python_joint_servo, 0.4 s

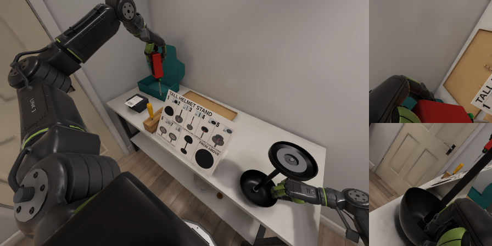R joints 38 33 -43 62 108 -83 -97, 452 -165 49, -8 36 -93, -19 91 37, 0, tips 16 41 124, 22 52 125, 8 54 125, -10 43 56, -22 42 51. L joints 121 78 -96 86 84 -75 -13, 499 521 436, 9 30 -95, -96 27 -1, 36, tips 15 -19 124, 24 -70 126, 7 -70 125, -10 -43 56, -22 -42 51. Torso joints 464. Base. Head 37 46. Camera 88 50 673, 55 41 -73, 60 -80 0
right.servo_j([0.664, 0.584, -0.747, 1.077, 1.880, -1.452, -1.696])
right.gripper.move(0.000)
right.move_thumb(0.016, 0.041, 0.124)
right.move_index(0.022, 0.052, 0.125)
right.move_middle(0.008, 0.054, 0.125)
right.move_ring(-0.010, 0.043, 0.056)
right.move_little(-0.022, 0.042, 0.051)
left.servo_j([2.110, 1.356, -1.679, 1.502, 1.472, -1.303, -0.233])
left.gripper.move(0.036)
left.move_thumb(0.015, -0.019, 0.124)
left.move_index(0.024, -0.070, 0.126)
left.move_middle(0.007, -0.070, 0.125)
left.move_ring(-0.010, -0.043, 0.056)
left.move_little(-0.022, -0.042, 0.051)
torso.move(0.464)
base.move(0.000, 0.000, 0.000)
head.move(0.644, 0.810)

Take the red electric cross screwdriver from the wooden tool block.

right.servo_j([0.663, 0.584, -0.746, 1.080, 1.881, -1.451, -1.693])
right.move_thumb(0.017, 0.072, 0.108)
right.move_index(0.020, 0.037, 0.118)
right.move_middle(0.005, 0.040, 0.117)
right.move_ring(-0.011, 0.042, 0.056)
left.servo_j([2.152, 1.280, -1.593, 1.680, 1.497, -1.441, -0.060])
left.gripper.move(0.021)
left.move_thumb(0.018, -0.053, 0.113)
left.move_index(0.022, -0.053, 0.121)
left.move_middle(0.006, -0.055, 0.120)
left.move_ring(-0.011, -0.043, 0.056)
left.move_little(-0.022, -0.042, 0.050)
